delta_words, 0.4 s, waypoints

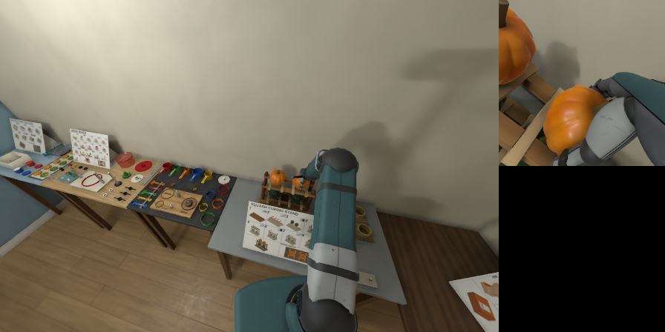R 324 780 691, 2 100 3, 26 -3 97, 93, tips 15 -3 124, 21 107 122, 4 102 126. Base. Camera 1033, 0 68 73, 100 0 0

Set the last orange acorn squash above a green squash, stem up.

R near 2 tipaway 0 open 3t500488497i500512493m500509496 B500500499
